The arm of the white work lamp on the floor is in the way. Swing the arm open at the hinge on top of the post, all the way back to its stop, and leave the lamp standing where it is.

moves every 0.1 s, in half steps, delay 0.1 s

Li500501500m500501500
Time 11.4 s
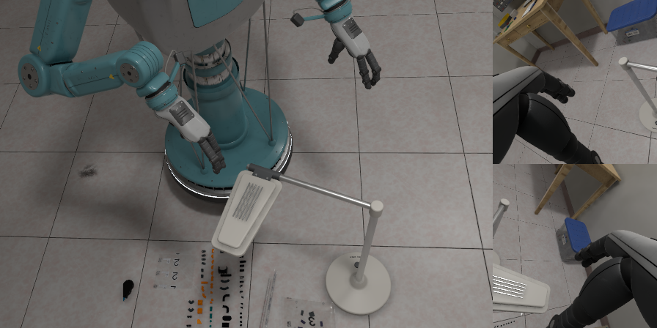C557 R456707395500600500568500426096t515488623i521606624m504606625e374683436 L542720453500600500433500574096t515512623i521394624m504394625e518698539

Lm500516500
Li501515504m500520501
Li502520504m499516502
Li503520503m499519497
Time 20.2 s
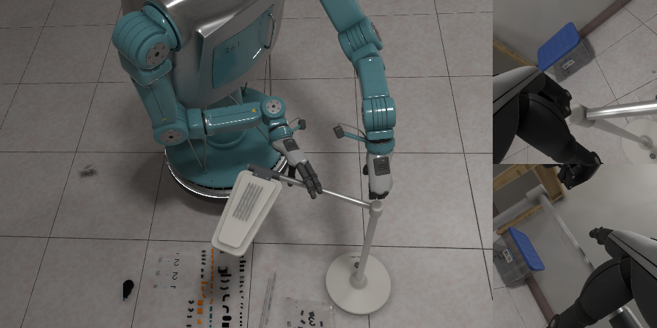C557 R507782410501577437538441429096t515488623i527643597m504653602e425747447 L551766395499599511488489599038t515512623i520459564m505460564e553726484

R497518499 L497516499
R497526499 L497524499
R497526499 L497530499
R498518501 L497532499
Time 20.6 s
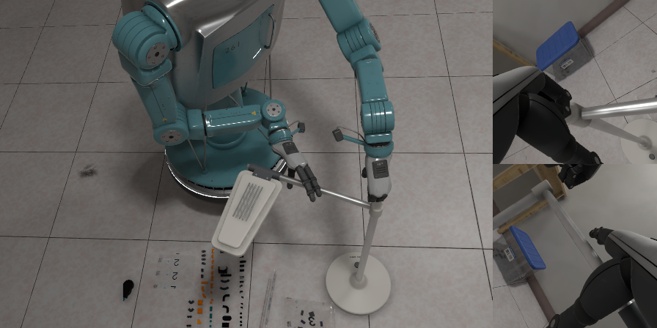C557 R507786410501577437538441429096t515488623i527643597m504653602e425747446 L550770394499599511488489599038t515512623i520459564m505460564e552727485

R500508500 L498530501
R502508499 L499526503503500501500
R500516500501500502500 L500522504505500502500
R500518500 L499522507505498502500
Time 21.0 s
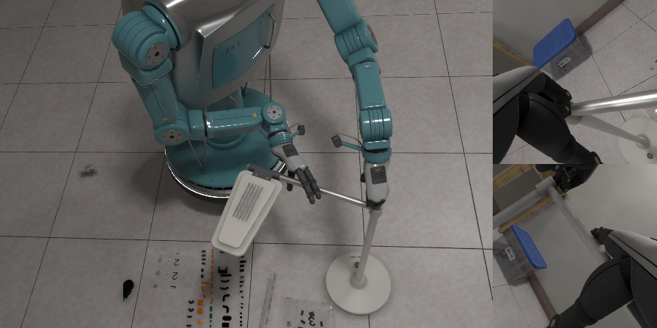C557 R506789410501577437538441429096t515488623i527643597m504653602e426747446 L550775394499599512488488599038t515512623i520459564m505460563e551728485

R499518498502500504500 L501530511508498502500m500499502
R497522499504500507500i501498501 L500536513511500503500
R496524497505500509500i502495505 L501542515511500503500m500498503
R495526496507500508500i504491509 L502544517511498503500m500497504
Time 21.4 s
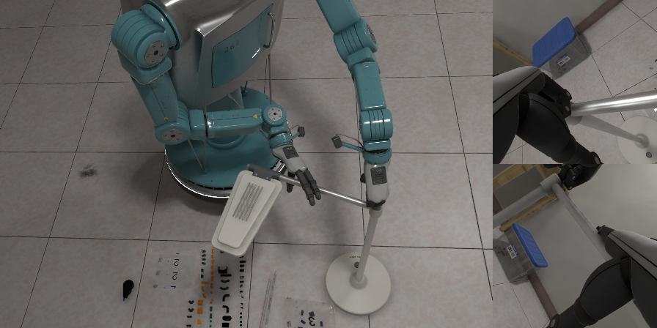C557 R506791410499578437539442428096t515488623i525647592m504653602e427747447 L550775394499599512488488598038t515512623i520459564m505461563e550727484

R495524491507500508500i506490511 L503546519514498504500m500496505
R492524486i509494509m500499502 Lm500496506
R490524481507500508500i510494508m500497505 L503548519m500496506
R489526479i511494508m500496506 Lm500496506
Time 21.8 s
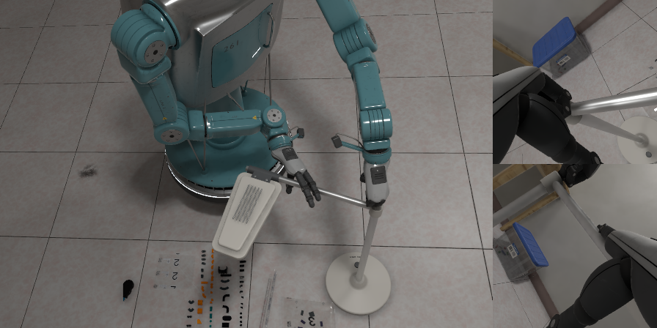C557 R506791409500578437539442428096t515488623i527649589m504653602e427747446 L550775395499599512487488598038t515512623i520459564m505459564e550727484

R489530479508498511500i509487516m500497504
R490532481i506487516m500499500 Lm500498505
R491532482508498514500i503487516m500506493 Lm500499505
Ri500487516m500506492 Lm500500504
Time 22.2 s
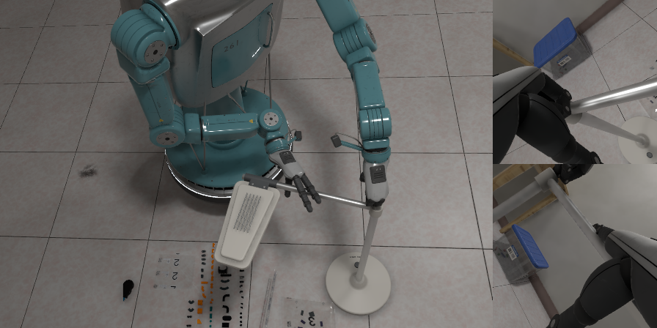C557 R505790406502578438539442429096t515488623i531649590m504651605e424747444 L550775395499599512487488599039t515512623i520459564m506459565e550728485

Ri497487516m500506492 Lm499500503
Ri496487516m500506492 Lm499499502
Ri497487516m500506492 Lm499498501
R493532495i500487516m500505492 Lm500497500
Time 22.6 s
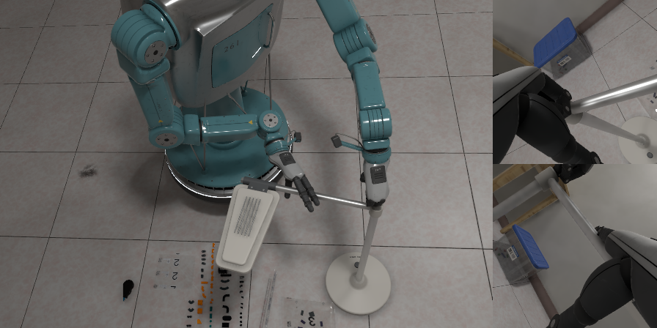C557 R505790405502578438540442429096t515488623i524649590m504657597e424747443 L550775395499599512487488598038t515512623i520459564m505461565e550728484

R491532491507500512500i504486516m500498502 L502550517m501496500
R490530485506498511500i508486516m500494508 Lm502496500
R486532474507496512500i511487514e489498476 L502552520m502496502
R483534464507494512500i513490511m500496505 Lm501498503
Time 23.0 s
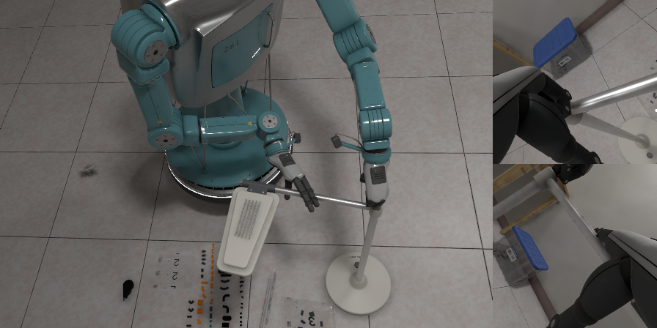C557 R504790403503578437541441430096t515488623i525647593m504656598e423747443 L550775394499599512488488599039t515512623i520459564m506458562e550728484

R483536452508492511500i513492508 Lm500500505
R486536444509492513500i511494505m500499501 Lm498502507
R490534439509492516500i507495506 Lm497502507
R494534438509490516500i502496506 Lm496501507
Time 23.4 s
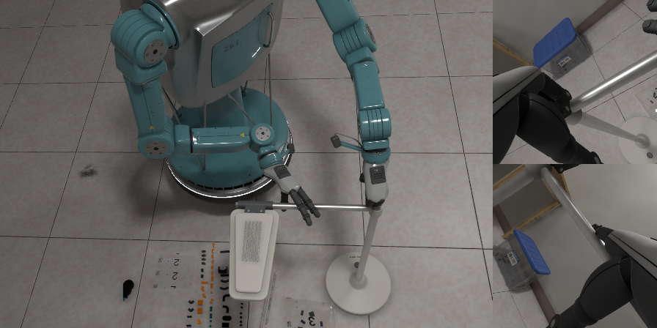C557 R502790394507578438544442432096t515488623i532649590m504653602e418746436 L550775395499599512487488599038t515512623i520458564m506461565e550728484

R505504513500502500500i498495507 L503508496501500502500
Ri494492511
Ri490489513 Lm499498505
Ri489488513 L498508501505500502500m499499504
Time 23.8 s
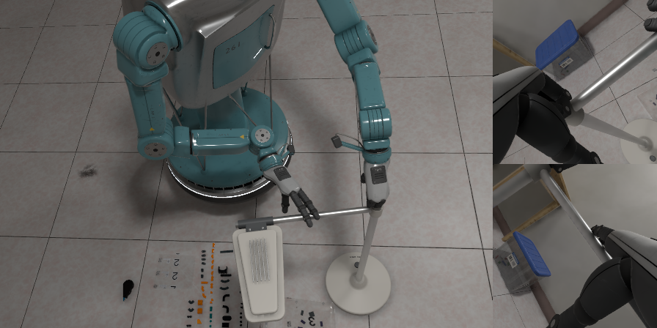C557 R503790394509577437543440432096t515488623i528646594m504653602e417746435 L550775394499599510487490599037t515512623i520458564m502462569e550729485

Ri492487512 Lm499499505
R497506499i497488511 Lm499499505
R494502497504500507500i504492508 Lm499499505
R493498490505500509500i510496503 Lm499499505
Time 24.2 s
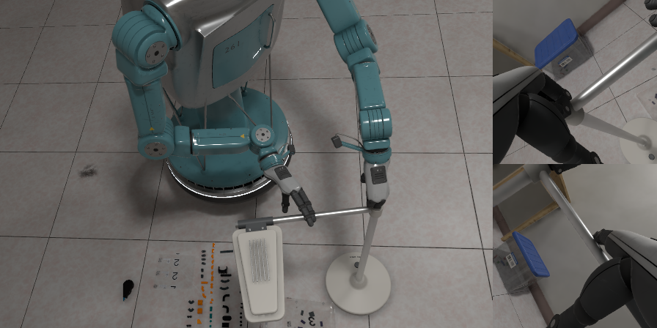C557 R503789394508577437544441433096t515488623i520639601m504653602e418746435 L550775394499599511487489599037t515512623i520458564m501462573e550728485

R492498477504498507500i514501498
R496502468505496504500i515505493 Lm500499505
R497508470504494503500i512507491
R500510479i501507492 Lm501498505
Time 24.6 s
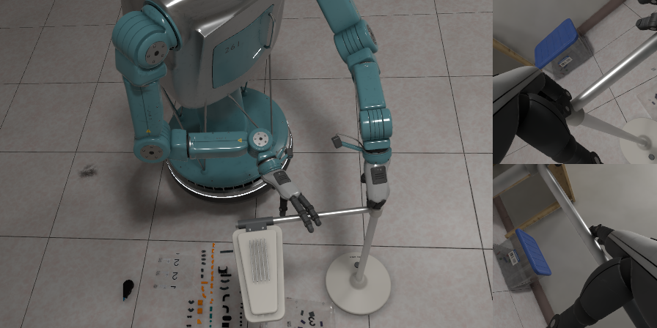C557 R502788389506579439548444433096t515488623i536641598m504653602e416746433 L550775394499599511487489599037t515512623i520458564m500462577e550728485

R501514490i492502498 Lm501498505
R501516497i485499503 L499512503m501498505
R498520501501500502500i485494508 L499520507506500503500m501498505
R496522500503500505500i485493509 L499528510509500504500m501498505
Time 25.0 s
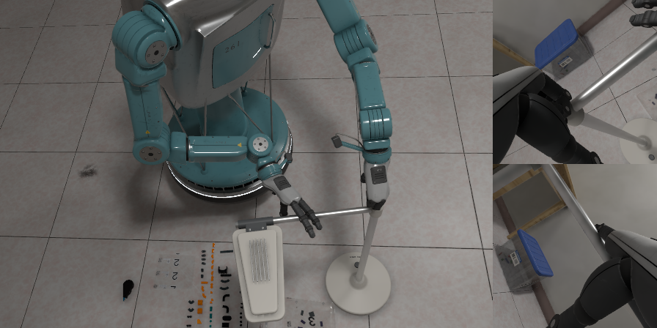C557 R502790387507579439549444433096t515488623i528647593m504653602e416745431 L550775394499599511487489599037t515512623i520458564m500462580e550728485

R493526499504500507500i488491510 L499536512511500503500m501498505
R492530498505500509500i495489512 L500542513513500502500m501498506
R491534496i506486515 L503544514514500504500
R489536492507502508500i513486516 L501546515m502497507
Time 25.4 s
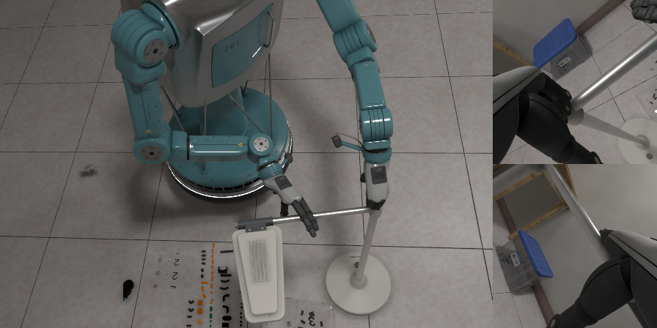C557 R502790388507578438550444434096t515488623i517646593m503653602e416745431 L550774394498599512488488599037t515512623i520458564m500462581e550727484

R489536488i513485515 L500548516
R491534480507500510500i513487513e499498482
R495536469508496511500i512487513 Lm501497507
R499536460508494511500i513490509
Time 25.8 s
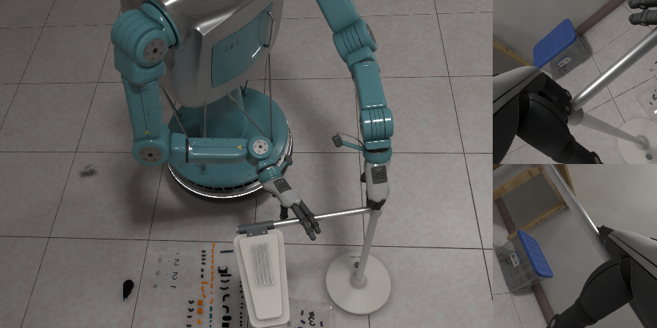C557 R502790385508579439549444434096t515488623i527643596m504653602e416745429 L550774394498599511488488599037t515512623i520458564m501462581e550727484

R504538452507492512500i511493507
R509538445505490513500i508494507
R514538442506490515500i504494507
R520538444507488517500i500494508
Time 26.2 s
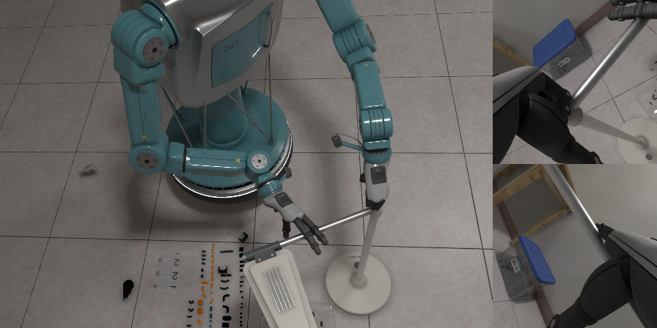C557 R504790374513579440553443437096t515488623i532649589m504653602e415743423 L549774394498599512488488599037t515512623i520458564m500462582e550727484

R523540446507488517500i496488516
R526542447506488515500i495488516 L505548518
R529542448506490515500i497488516
R532542449504490516500i501487516e543490466
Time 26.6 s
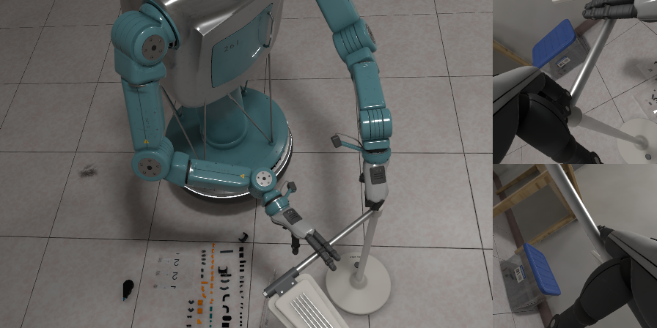C557 R511790363518579441558444441096t515488623i524650588m504653602e419742416 L549774394498599512488488599037t515512623i520458564m500462582e550727484

R536542453504490516500i506487516
R538542457506490515500i512486516
R541542462506490515500i512485515 L508550519
R545542466505488513500i512485515
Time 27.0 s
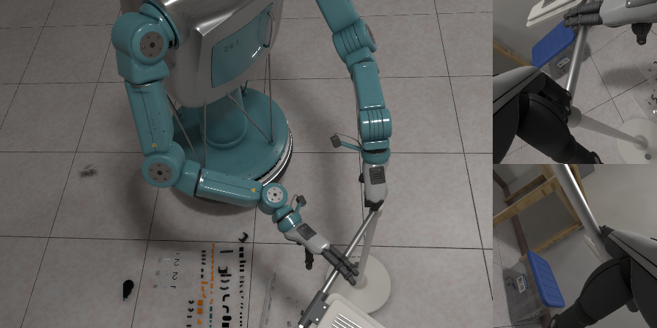C557 R520790353521579443563444446096t515488623i525647592m504653602e427739409 L549774394498599512488488599037t515512623i520458564m500462582e550727484

R549544473505488513500i512486513
R548544479503488514500i511491509
R543544486502490517500i508494507
R535544493502492517500i504494507 L509550520
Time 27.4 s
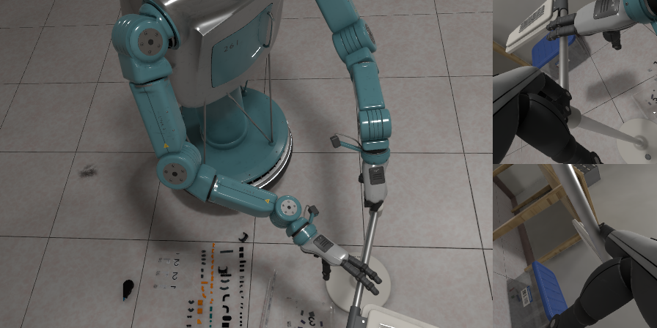C557 R530790347526580445567445450096t515488623i532645593m504653602e437737406 L548774394498599512488488599037t515512623i520458564m500461582e550727484

R524544498501494515500i499495507
R518544499500494516500i498495507 L509550520514498504500m501498506
Ri499495507
Ri503495508 L507550521m501498506
